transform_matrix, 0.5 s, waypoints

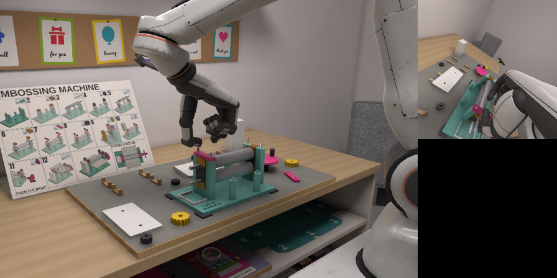R 518 86 156, 4 -5 -100, -5 -100 5, 13, tips 24 42 155, 25 92 157, 9 61 105, -14 57 94, -30 55 85. Base. Camera -160 634 415, 75 -61 -27, -63 -78 2
matrix: 0.998 -0.047 0.039 0.518 -0.045 -0.998 -0.053 0.086 0.042 0.051 -0.998 0.156; gripper: 0.013; thumb: 0.024 0.042 0.155; index: 0.025 0.092 0.157; middle: 0.009 0.061 0.105; ring: -0.014 0.057 0.094; little: -0.030 0.055 0.085
base: 0.000 0.000 0.000

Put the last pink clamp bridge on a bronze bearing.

matrix: 0.973 -0.233 0.004 0.495 -0.232 -0.972 -0.047 -0.104 0.015 0.045 -0.999 0.160; thumb: 0.025 0.042 0.155; index: 0.025 0.091 0.157; middle: 0.008 0.062 0.105
